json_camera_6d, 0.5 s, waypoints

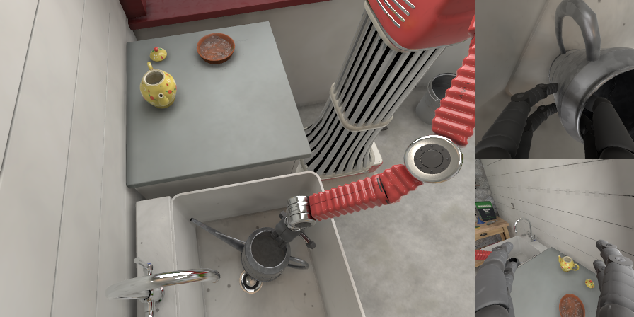R 47 -645 636, -60 79 -9, -79 -57 23, 126, tips 18 -74 147, 18 74 147, -18 74 147, -18 -74 147. L 161 267 969, -5 51 86, -78 52 -36, 0, tips 18 13 144, 18 0 144, -18 0 144, -18 12 143. Camera 1713, -4 -44 -90
{"right": {"position": [0.047, -0.645, 0.636], "rotation": [-0.129, -0.212, -0.969, -0.788, -0.571, 0.230], "gripper": 0.126, "thumb": [0.018, -0.074, 0.147], "index": [0.018, 0.074, 0.147], "middle": [-0.018, 0.074, 0.147], "ring": [-0.018, -0.074, 0.147]}, "left": {"position": [0.161, 0.267, 0.969], "rotation": [0.629, 0.683, -0.371, -0.775, 0.521, -0.357], "gripper": 0.000, "thumb": [0.018, 0.013, 0.144], "index": [0.018, 0.000, 0.144], "middle": [-0.018, 0.000, 0.144], "ring": [-0.018, 0.012, 0.143]}}

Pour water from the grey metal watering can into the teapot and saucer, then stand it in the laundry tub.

{"right": {"position": [0.047, -0.645, 0.636], "rotation": [-0.129, -0.212, -0.969, -0.788, -0.571, 0.230], "gripper": 0.126, "thumb": [0.018, -0.074, 0.147], "index": [0.018, 0.074, 0.147], "middle": [-0.018, 0.074, 0.147], "ring": [-0.018, -0.074, 0.147]}, "left": {"position": [0.162, 0.267, 0.969], "rotation": [0.631, 0.683, -0.367, -0.773, 0.518, -0.365], "gripper": 0.000, "thumb": [0.019, -0.009, 0.133], "index": [0.017, 0.031, 0.122], "middle": [-0.019, 0.035, 0.114], "ring": [-0.019, -0.025, 0.116]}}
